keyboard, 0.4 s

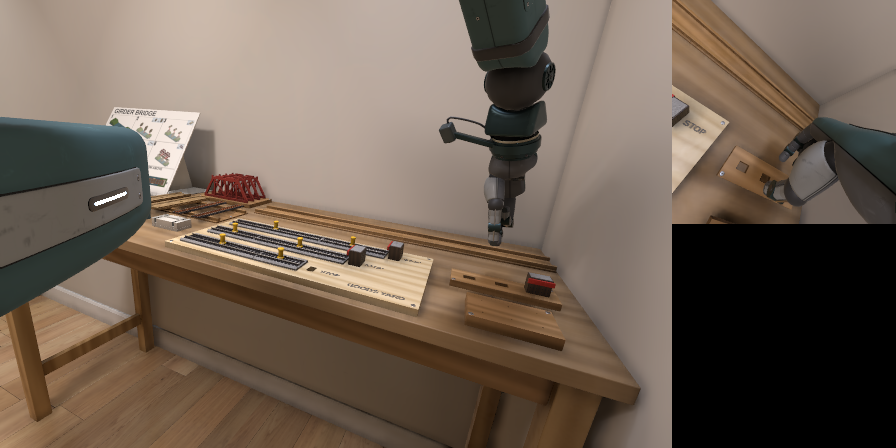R 275 137 479, -5 96 -27, 58 25 78, 20, tips 15 22 125, 15 71 125, 6 44 74. Base. Camera 226, 2 27 96, 100 -8 0

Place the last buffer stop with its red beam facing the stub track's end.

> d43 f3 s16 k2 q12 l9
